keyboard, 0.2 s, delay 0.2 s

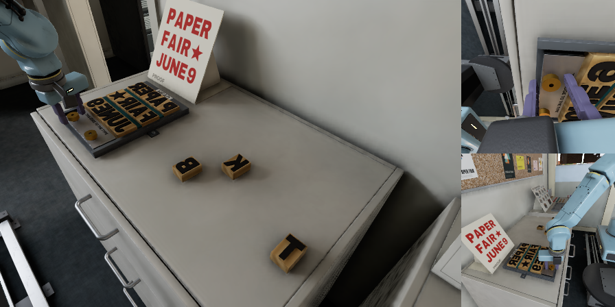R -391 400 560, 0 100 0, 49 0 87, 38. Base. Camera 434, 2 67 74, 100 -2 0

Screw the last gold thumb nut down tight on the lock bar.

> d7 w2 q25
